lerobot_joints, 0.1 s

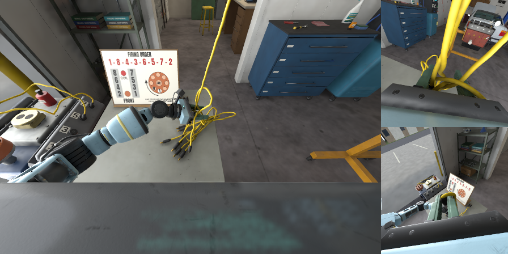R joints 145 34 -71 70 123 -77 -2, 449 -113 1592, 44 77 -46, 86 -50 -1, 14. L joints 65 23 -66 85 99 -31 -47, 536 -61 988, 25 -91 -32, -97 -26 -2, 50. Torso joints 498. Base. Head 0 52. Camera 114 0 1415, 62 0 -79, 0 -100 0
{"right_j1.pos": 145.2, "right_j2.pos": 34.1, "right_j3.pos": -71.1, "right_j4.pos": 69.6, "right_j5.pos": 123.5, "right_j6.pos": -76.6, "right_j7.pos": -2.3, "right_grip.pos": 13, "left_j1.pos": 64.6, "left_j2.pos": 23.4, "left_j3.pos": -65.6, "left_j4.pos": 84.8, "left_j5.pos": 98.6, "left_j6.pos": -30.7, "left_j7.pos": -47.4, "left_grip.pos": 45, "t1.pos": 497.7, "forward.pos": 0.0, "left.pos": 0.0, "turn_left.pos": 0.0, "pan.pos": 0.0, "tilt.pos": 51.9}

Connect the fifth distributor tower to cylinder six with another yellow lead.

{"right_j1.pos": 148.0, "right_j2.pos": 34.4, "right_j3.pos": -68.8, "right_j4.pos": 64.6, "right_j5.pos": 124.3, "right_j6.pos": -77.8, "right_j7.pos": -4.3, "right_grip.pos": 0, "left_j1.pos": 61.8, "left_j2.pos": 22.3, "left_j3.pos": -65.0, "left_j4.pos": 81.8, "left_j5.pos": 100.0, "left_j6.pos": -30.9, "left_j7.pos": -52.2, "left_grip.pos": 45, "t1.pos": 496.9, "forward.pos": 0.0, "left.pos": 0.2, "turn_left.pos": 0.0, "pan.pos": 0.0, "tilt.pos": 52.0}
